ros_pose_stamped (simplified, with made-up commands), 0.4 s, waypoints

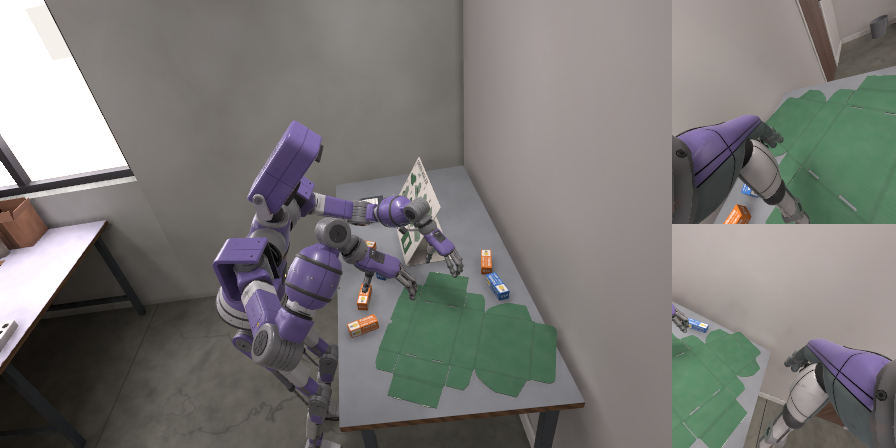R 445 -267 446, 0 0 -100, 100 0 0, 96, tips 15 -12 123, 21 106 124, 4 106 125, -13 107 122. L 569 120 164, 0 -2 -100, -80 59 -1, 96, tips 15 12 123, 21 -106 124, 4 -106 125, -13 -107 122. Base. Camera 591 -1043 1226, -24 78 -58, 97 18 -17
right_pose: {position: {x: 0.4454, y: -0.2669, z: 0.4464}, orientation: {x: 0.707, y: 0.707, z: 0.002, w: 0.000}}
right_gripper: {position: 0.0960}
right_thumb: {thumb_x: 0.0149, thumb_y: -0.0120, thumb_z: 0.1231}
right_index: {index_x: 0.0211, index_y: 0.1056, index_z: 0.1242}
right_middle: {middle_x: 0.0039, middle_y: 0.1063, middle_z: 0.1253}
right_ring: {ring_x: -0.0126, ring_y: 0.1067, ring_z: 0.1216}
left_pose: {position: {x: 0.5691, y: 0.1197, z: 0.1641}, orientation: {x: 0.450, y: -0.893, z: 0.010, w: 0.007}}
left_gripper: {position: 0.0960}
left_thumb: {thumb_x: 0.0151, thumb_y: 0.0120, thumb_z: 0.1231}
left_index: {index_x: 0.0211, index_y: -0.1057, index_z: 0.1242}
left_middle: {middle_x: 0.0040, middle_y: -0.1062, middle_z: 0.1253}
left_ring: {ring_x: -0.0125, ring_y: -0.1069, ring_z: 0.1215}
base: {forward: 0.0000, left: 0.0000, turn_left: 0.000}

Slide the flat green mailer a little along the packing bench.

right_pose: {position: {x: 0.4454, y: -0.2670, z: 0.4463}, orientation: {x: 0.707, y: 0.707, z: 0.002, w: 0.000}}
left_pose: {position: {x: 0.5670, y: 0.1328, z: 0.1226}, orientation: {x: 0.433, y: -0.901, z: 0.004, w: -0.011}}
base: {forward: -0.0001, left: 0.0002, turn_left: 0.000}
